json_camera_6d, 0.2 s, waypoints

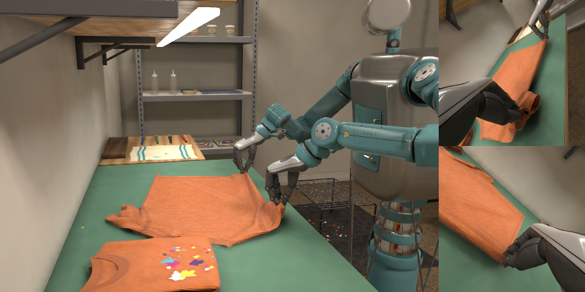R 85 82 1251, -7 97 24, -100 -6 -4, 0, tips 15 40 125, 22 51 126, 4 45 123. L 156 138 917, -6 96 27, 88 18 -43, 0, tips 16 -37 126, 21 -50 126, 8 -48 126. Base. Camera 414, 0 -97 -24
{"right": {"position": [0.085, 0.082, 1.251], "rotation": [0.021, 0.242, -0.970, -0.997, -0.063, -0.038], "gripper": 0.000, "thumb": [0.015, 0.040, 0.125], "index": [0.022, 0.051, 0.126], "middle": [0.004, 0.045, 0.123]}, "left": {"position": [0.156, 0.138, 0.917], "rotation": [0.463, -0.213, 0.860, 0.884, 0.181, -0.431], "gripper": 0.000, "thumb": [0.016, -0.037, 0.126], "index": [0.021, -0.050, 0.126], "middle": [0.008, -0.048, 0.126]}, "base": [0.000, 0.000, 0.000]}

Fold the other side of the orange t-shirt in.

{"right": {"position": [0.082, 0.080, 1.250], "rotation": [0.021, 0.243, -0.970, -0.995, -0.085, -0.043], "gripper": 0.000, "thumb": [0.019, 0.073, 0.109], "index": [0.019, 0.028, 0.115], "middle": [0.005, 0.040, 0.120]}, "left": {"position": [0.141, 0.133, 0.916], "rotation": [0.391, -0.219, 0.894, 0.916, 0.187, -0.355], "gripper": 0.000, "thumb": [0.019, -0.074, 0.109], "index": [0.019, -0.030, 0.116], "middle": [0.005, -0.038, 0.120]}, "base": [0.000, 0.000, 0.000]}
